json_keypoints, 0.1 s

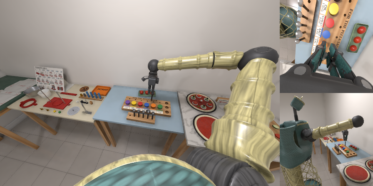R 647 -372 223, 0 1 -100, 82 -57 -1, 13. Base. Head -24 41. Camera 127 -36 740, 69 -31 -66, -41 -91 0
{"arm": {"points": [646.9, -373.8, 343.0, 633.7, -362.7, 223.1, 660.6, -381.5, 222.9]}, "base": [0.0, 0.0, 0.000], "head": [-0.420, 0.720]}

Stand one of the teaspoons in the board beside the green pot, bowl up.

{"arm": {"points": [648.9, -420.7, 319.5, 638.5, -412.1, 199.5, 660.3, -427.4, 199.5]}, "base": [0.1, 0.0, 0.000], "head": [-0.419, 0.720]}
